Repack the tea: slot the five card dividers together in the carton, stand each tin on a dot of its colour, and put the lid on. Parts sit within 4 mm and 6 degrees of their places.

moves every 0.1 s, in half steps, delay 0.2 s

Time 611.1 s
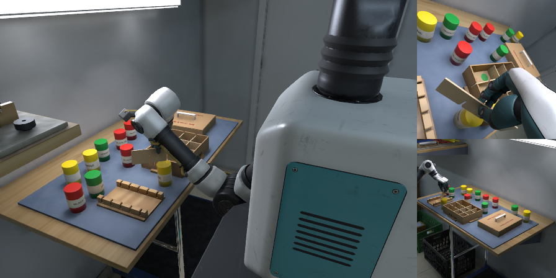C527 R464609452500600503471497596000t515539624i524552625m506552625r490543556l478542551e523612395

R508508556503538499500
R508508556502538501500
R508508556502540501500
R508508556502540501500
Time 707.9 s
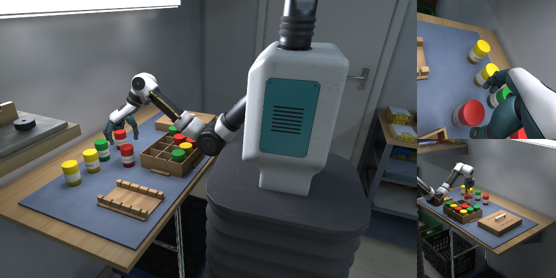C527 R426616482500600500407500464071t515503624i524590625m506590625r490540566l479539559e510605462

R504538500t500505500i500495500m500495500
R504532500i500495500m500495500
R504524497t500504500i500495500m500495500
R502512496t500504500i500495500m500495500
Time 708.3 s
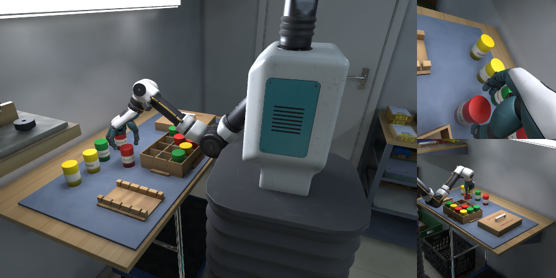C527 R427623482500600500407500464060t515509624i524584625m506584625r490540566l479539559e512607462

Rt500504500i500495500m500495500
Rt500504500i500495500m500495500
Rt500504500i500495500m500495500
Rt500499500i500499500m500498500
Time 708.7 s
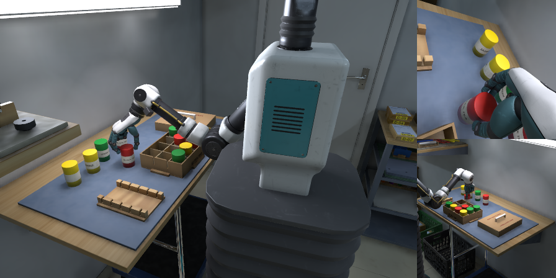C527 R427627482500600500407500464048t515514624i524577626m506577625r490540566l479539559e514608461

Rt500506499i500497499m500498499r500500499
Rt501514498i499495499m500495498r500500497l500501498
Rt501519497i499492499m500493498l500500497
Ri499492499r500500497
R501484498t501518497i499490498m500491498r500500497l501500498
R501466498l501501498
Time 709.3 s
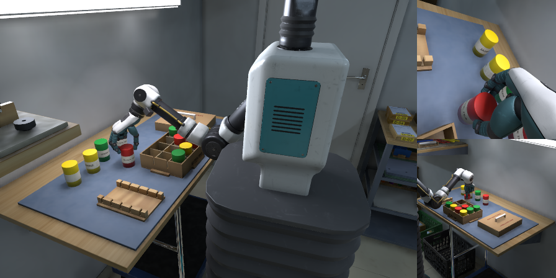C527 R427627482500600500407500464044t515516624i524575625m506575625r490540564l479539557e514608461

R505440498r500500497l501501498
R514418498r500500497l500500498
R528412498
R544422498r499501497l500500498
